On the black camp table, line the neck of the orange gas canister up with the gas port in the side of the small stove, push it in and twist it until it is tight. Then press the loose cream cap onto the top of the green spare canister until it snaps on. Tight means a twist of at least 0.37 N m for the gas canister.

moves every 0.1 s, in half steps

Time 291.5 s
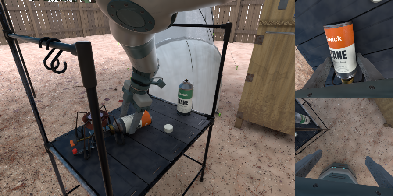C526 R620495408500600500600500507128e685439353 L473596393467593516550531419074e495486311

L503496500531500518500
L503496500527500516500e478514466
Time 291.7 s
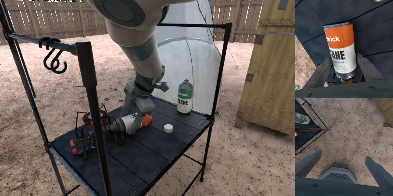C526 R621495408500600500600500507128e685439353 L473596393462589525548542423074e492484309

L503494500519500510500
hold
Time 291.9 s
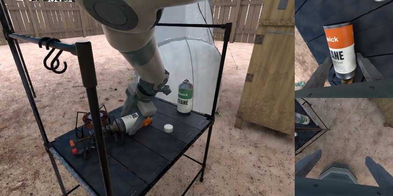C526 R620495408500600500600500507128e685439353 L473596394459586530547548426074e490486306

L503496500
hold
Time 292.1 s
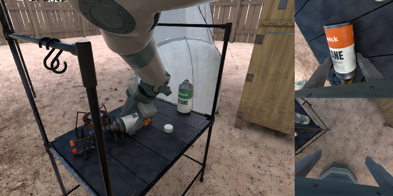C526 R620495408500600500600500507128e685439353 L473596394459585532546550427074e490486305

hold
L502496499500500500460
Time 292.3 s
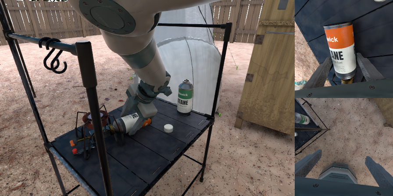C526 R620495408500600500600500507128e685439353 L473596394459585532546550427074e490486305

L502496499500500500460
L502496499500500500460
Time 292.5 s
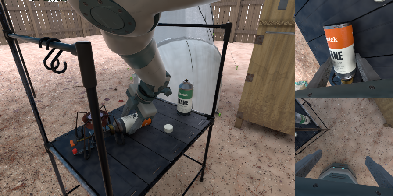C526 R620495408500600500600500507128e685439353 L473596394459585532546550427065e490486305

L500496500500500500490
L500496500500500500490
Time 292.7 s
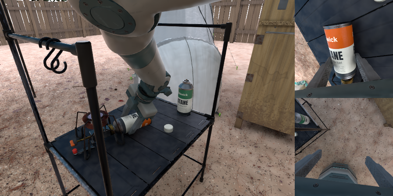C526 R620495408500600500600500507128e685439353 L473596394459585532546550427065e490486305

L500496497492500497490
L500498497482500489500
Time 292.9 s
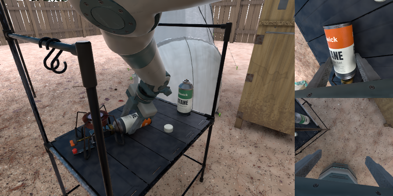C526 R620495408500600500600500507128e685439353 L473596394459586531547549426065e490486305

L502498496473500484500
L502500496467500481500
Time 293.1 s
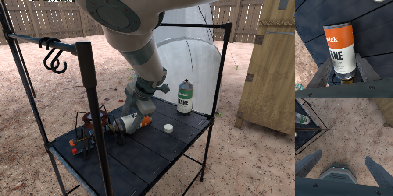C526 R621495408500600500600500507128e685439353 L473596394463590525549541423065e492486307

L503500495466500479500
L503502495465500478500
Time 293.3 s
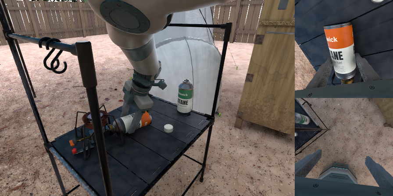C526 R621495408500600500600500507128e685439353 L473596394469594516551531420065e494487311

L505504496469500480500
L506504495474502483500
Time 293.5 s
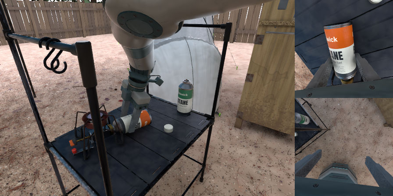C526 R621495408500600500600500507128e685439353 L473596393474596507553520417065e498489315

L506504495482502489500
hold
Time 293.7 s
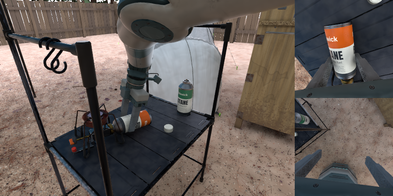C526 R621495408500600500600500507128e685439353 L473596394477597502553514416065e502491317

hold
hold
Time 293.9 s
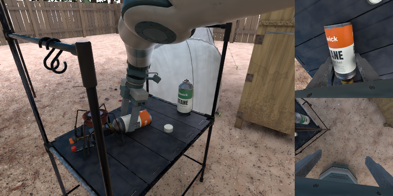C526 R620495408500600500600500507128e685439353 L473596394477597501553514416065e502491318

hold
L506506492493500495510
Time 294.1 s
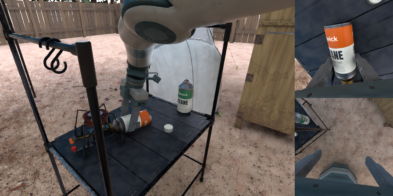C526 R620495408500600500600500507128e685439353 L473596394477597502553514416065e502491318

hold
L505502496496500495500
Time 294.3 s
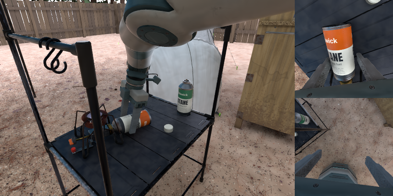C526 R620495408500600500600500507128e685439353 L473598393479598499553511416075e503493319

hold
L503488497
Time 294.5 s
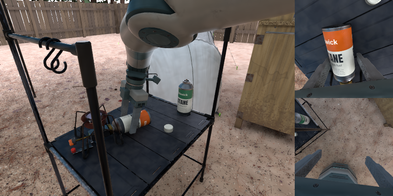C526 R621495408500600500600500507128e685439353 L474598393480598499553510416075e503493319

L506470498
L511448498
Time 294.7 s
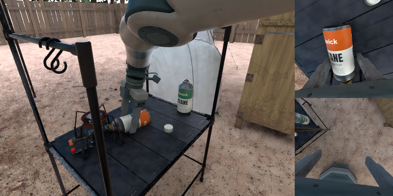C526 R621495408500600500600500507128e685439353 L474596393480598499553510416075e503492318

L518428500500504497500e479452492
L526422499501510492500
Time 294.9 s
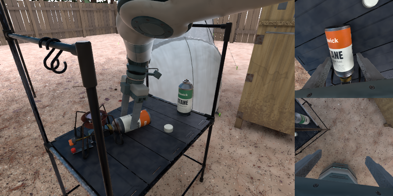C526 R620495408500600500600500507128e685439353 L475591393480598499553510416075e500488317

L540434500502518485500
L555452499503526476500
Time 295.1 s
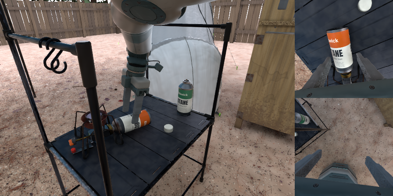C526 R621495408500600500600500507128e685439353 L478585393483599501550509414075e498483315

L569468500503532473500
L577478499503534470500
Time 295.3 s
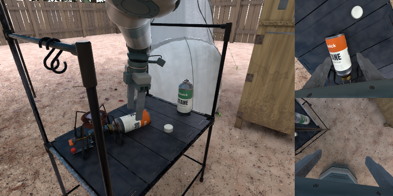C526 R620495408500600500600500507128e685439353 L483582393491600502542506410075e495482313

L582482500502534469500
L587486499504534468500e497508497
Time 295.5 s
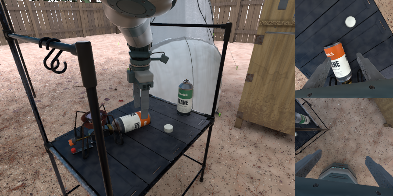C526 R620495408500600500600500507128e685439353 L489581393500600504534504406075e494482311

L591488500504532468500
L595490499502532469500
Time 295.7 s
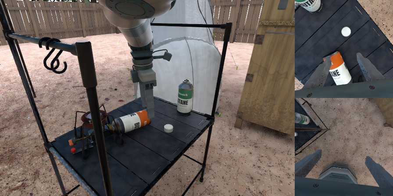C526 R620495408500600500600500507128e685439353 L496580394509599504525502403075e494482311

L589492499502528472500
L577494496503524476500
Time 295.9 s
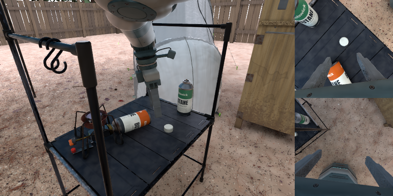C526 R620495408500600500600500507128e685439353 L504580394518598503516500401075e494484311

L550494496501516483500
L527494498
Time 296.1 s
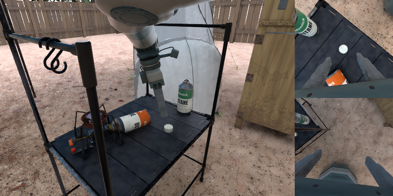C526 R620495408500600500600500507128e685439353 L509580393524597503510500401075e494485311

hold
hold
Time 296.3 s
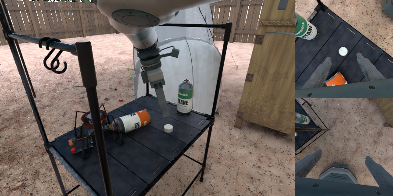C526 R620495408500600500600500507128e685439353 L510580393525597502509500400075e494485311

hold
L506520500
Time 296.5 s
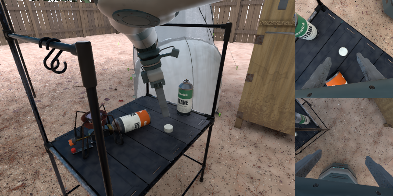C526 R620495408500600500600500507128e685439353 L510580393525597502509500400075e495485311

L511544501
L517570501501498502500e526540520
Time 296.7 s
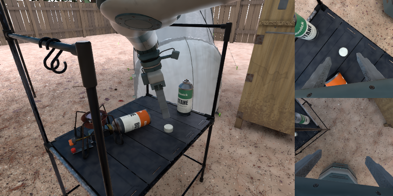C526 R621495408500600500600500507128e685439353 L511582394526597502509500400075e495487312

L520580501e531544523
L520580501
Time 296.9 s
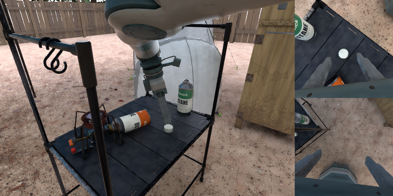C526 R620495408500600500600500507128e685439353 L513589394525597502510500400075e497490313

L518572503
L517560501
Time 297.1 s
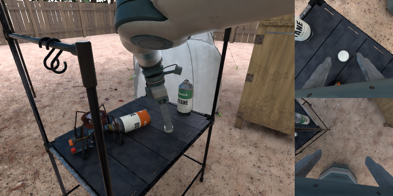C526 R620495408500600500600500507128e685439353 L514596394525597502510500400075e500494315

L513544502
L508524501
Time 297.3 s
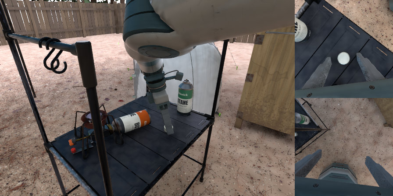C526 R620495408500600500600500507128e685439353 L515600394525597502510500400075e502497316

L503510497
hold
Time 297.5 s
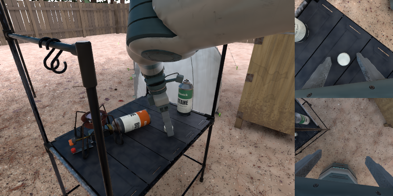C526 R620495408500600500600500507128e685439353 L515602394525597503510500400075e503498316

hold
hold
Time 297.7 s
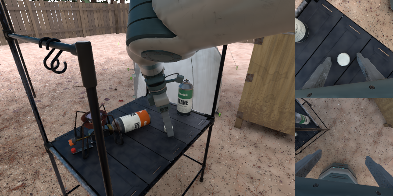C526 R620495408500600500600500507128e685439353 L516602394525597503510500400075e502498316

L502498499500500500460
L502496499500500500460
